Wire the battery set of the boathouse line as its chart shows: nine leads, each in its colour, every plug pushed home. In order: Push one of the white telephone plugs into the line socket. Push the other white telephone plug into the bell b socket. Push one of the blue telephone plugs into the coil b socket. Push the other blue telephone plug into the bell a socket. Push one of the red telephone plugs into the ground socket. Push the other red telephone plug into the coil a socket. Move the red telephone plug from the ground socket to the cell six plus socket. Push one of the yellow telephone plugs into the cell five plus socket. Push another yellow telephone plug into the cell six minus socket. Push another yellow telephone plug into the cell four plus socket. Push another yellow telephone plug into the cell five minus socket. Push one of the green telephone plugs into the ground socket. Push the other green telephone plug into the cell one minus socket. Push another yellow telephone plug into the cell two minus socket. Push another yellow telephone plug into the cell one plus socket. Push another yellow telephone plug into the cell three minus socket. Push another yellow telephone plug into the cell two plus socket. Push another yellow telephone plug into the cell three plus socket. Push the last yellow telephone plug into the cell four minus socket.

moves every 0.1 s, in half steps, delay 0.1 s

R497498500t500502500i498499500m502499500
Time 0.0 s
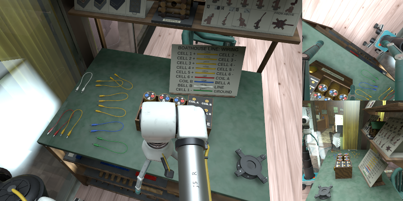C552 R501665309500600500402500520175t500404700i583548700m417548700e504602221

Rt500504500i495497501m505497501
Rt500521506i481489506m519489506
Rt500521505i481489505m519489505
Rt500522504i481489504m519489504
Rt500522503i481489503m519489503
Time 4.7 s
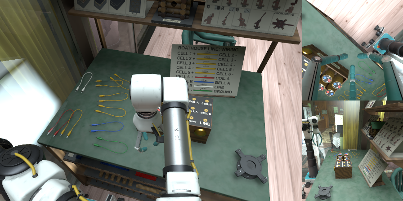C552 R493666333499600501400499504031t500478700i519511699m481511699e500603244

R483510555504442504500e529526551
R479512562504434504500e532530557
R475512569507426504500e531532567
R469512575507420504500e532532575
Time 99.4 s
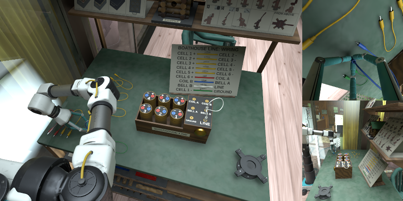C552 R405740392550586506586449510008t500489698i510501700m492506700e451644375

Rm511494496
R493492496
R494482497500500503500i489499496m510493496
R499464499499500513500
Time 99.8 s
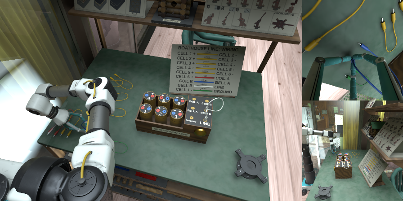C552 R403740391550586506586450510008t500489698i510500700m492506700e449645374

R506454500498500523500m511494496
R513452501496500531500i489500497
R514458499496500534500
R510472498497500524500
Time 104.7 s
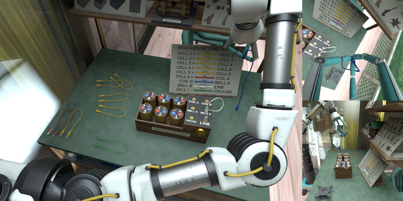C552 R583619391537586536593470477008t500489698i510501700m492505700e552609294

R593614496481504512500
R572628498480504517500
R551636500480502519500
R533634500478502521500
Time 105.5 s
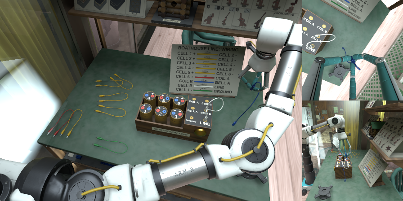C552 R602660390519597514597484480008t500489698i510501700m492505700e552616301

R499560499492500512500
R496540499496500507500
hold
hold
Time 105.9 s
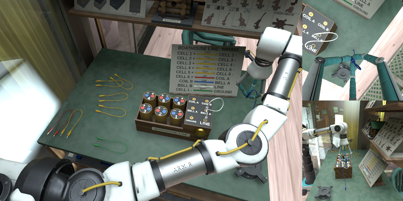C552 R602671390512599509597490480008t500489698i510501700m492505700e551618306

hold
R497498497i490500497
R497498497
hold
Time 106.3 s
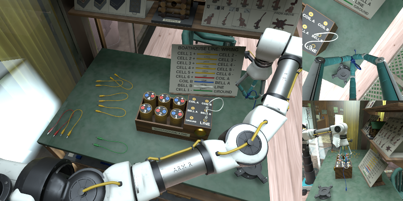C552 R601671390512599509598490480008t500489698i510501700m492505700e551619306

hold
R496518499
R493540499499500501500
R487562502
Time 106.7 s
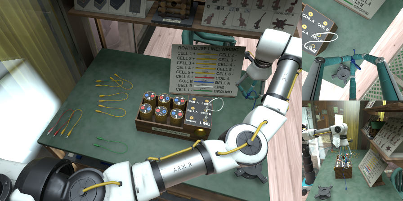C552 R601673390512599509598490480008t500489698i510501700m492505700e551619306

R479570508497500503500
R467572516497500506500
R454572523496500507500
R445568531496500504500
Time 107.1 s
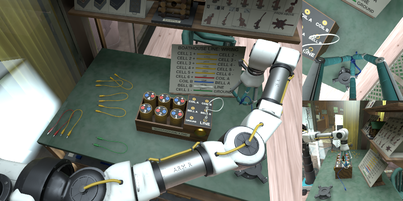C552 R598685392509599507598492480008t500489698i510501700m492505700e551623306

R434560537496500499500
R419540545497500489500e494510522
R403522553499502480500e494500522
R395508559500500473500
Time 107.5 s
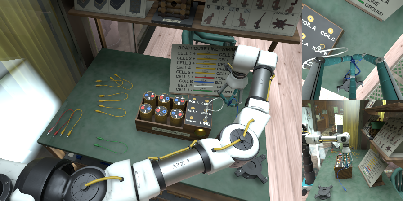C552 R588695398511599504598490480008t500489698i510501700m492505700e550627309

R392506559500500473500
R403506553500500479500t500502499i488498496m511493496
R420510543
R447506525
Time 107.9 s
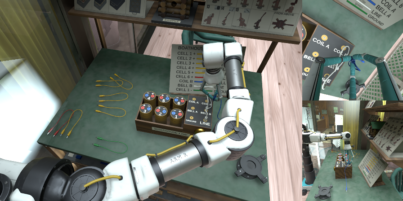C552 R572696408525597504595476480008t500489698i509500700m491505700e549626314

hold
hold
R497498497
hold
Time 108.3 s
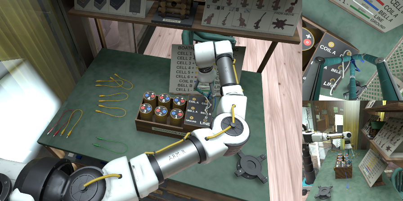C552 R567697411526596505595475480008t500489698i509500700m491505700e547626317

hold
R494504503498500496500t500504499i486497495m514493495
R493512507497500494500t500505499
R492516506497500494500
R494514503
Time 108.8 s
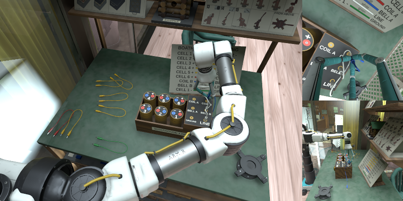C552 R567698411527596504594474480007t500489698i509500699m491505700e547626319

R496512499500500497500i486497495m514492494
R497514497
R497516497
R499516499
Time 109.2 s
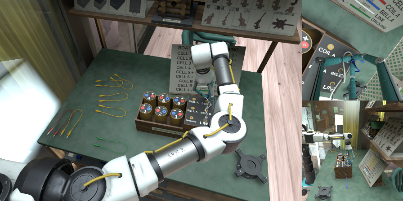C552 R567700412529596503594472480007t500489698i509500699m491505700e547627320

R500516497
R500516497
R500512497
hold
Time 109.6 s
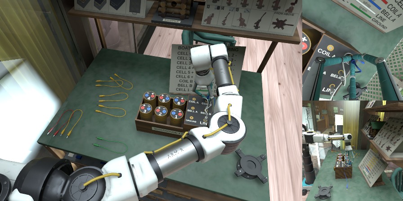C552 R567702412529596503594472480007t500490698i509500699m491505700e546628320

hold
R498508496501500499500t500510497i478492491m521487491
R497506494503500494500t500517493i469487485m530482485
R497508494t500518493i468487484m531482484
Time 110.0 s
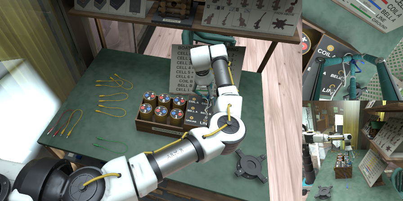C552 R567702412530595504594472480006t500490697i509500699m492506700e546628320

R498508496m531481484
R500512497
R501514496
R503518497
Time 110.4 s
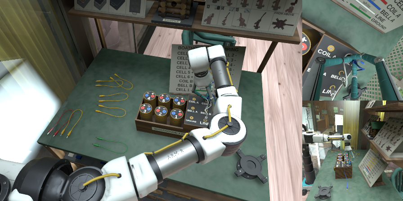C552 R566703411531595505593470480005t500493696i506493697m497510699e547628319

R504520498
R506524500
R506526500
hold
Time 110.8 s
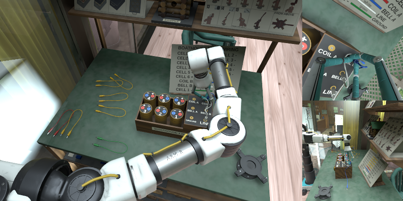C552 R566704411531595505593470480006t500494695i507492697m501512698e547629319

hold
hold
hold
hold
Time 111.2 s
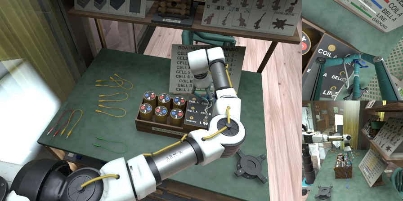C552 R566705411532595505593470479007t500494695i507492697m503512697e547629319

R506510503t500512496i476493489m519482489
R504502504t500503500i489500496m506490496
R503500506t500493503i504509501m491499501
R503496506499500504500t500490504i510512503m485502502
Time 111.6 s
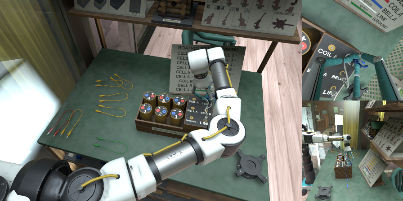C552 R566705411531595505593470480008t500493696i508491697m503513697e547629319

R509480505497502527500t500490504m485501503
R513460501491502554500t500494502i503511502m487495502
R511450499493500561500m494495500
R504456501495498544500t500500499i498504500m499496500
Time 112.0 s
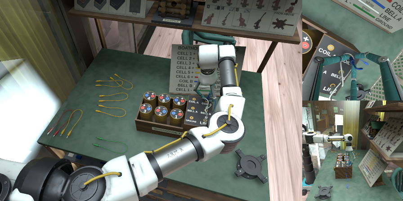C552 R568702412514599501597486479022t500483700i515506700m485510700e546629321

R497472500t500501500
Rt500501500
hold
hold
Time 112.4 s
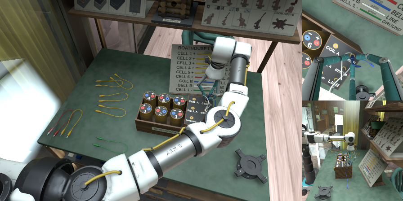C552 R567698412500600500598500481020t500484700i514508700m485508700e544628325

hold
hold
hold
R496496496
hold
hold
R496496496
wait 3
Rt500505500i495497500m505498500
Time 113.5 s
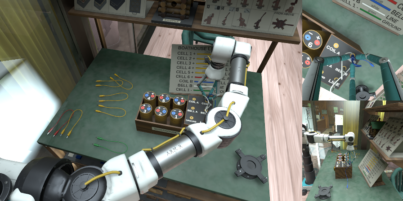C552 R567697412500600500598500480020t500484700i514508700m485508700e544628324

hold
Rt500505500i495497500m505497500
Rt500504499i496497498m505497498
Rt500513495i485491493m516491493
